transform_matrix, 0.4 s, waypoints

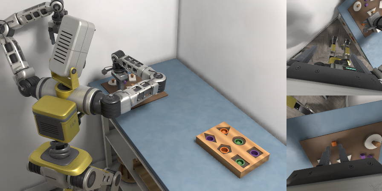R 433 -72 62, 0 0 -100, 58 82 0, 26. L 282 160 378, 0 0 -100, 0 -100 0, 110. Base. Camera -1077 -863 1214, 75 32 -58, 39 -92 -1
right matrix: -0.815 0.579 -0.001 0.433 0.579 0.815 0.001 -0.072 0.002 0.001 -1.000 0.062; gripper: 0.026
left matrix: 1.000 0.000 0.000 0.282 0.000 -1.000 -0.001 0.160 0.000 0.001 -1.000 0.378; gripper: 0.110
base: 0.000 0.000 0.000

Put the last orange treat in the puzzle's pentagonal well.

right matrix: -0.815 0.579 -0.001 0.432 0.579 0.815 0.001 -0.073 0.002 0.000 -1.000 0.029
